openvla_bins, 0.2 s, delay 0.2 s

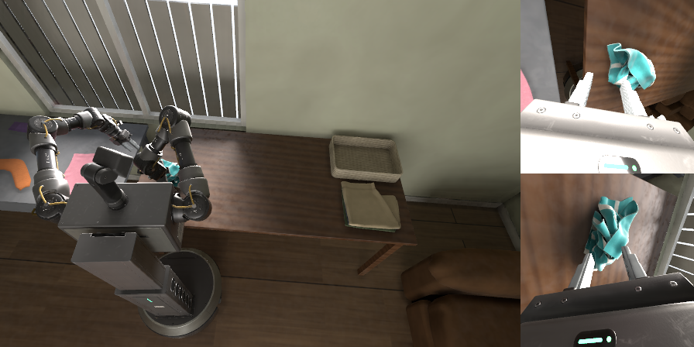R -517 -1 1473, -18 6 98, -23 -97 2, 48. L -728 -145 1588, 43 56 70, 89 -15 -43, 48. Base. Camera 1408, 4 -57 -82

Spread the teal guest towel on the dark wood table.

128 128 128 128 128 128 112 128 128 128 128 128 128 111 128 128 119
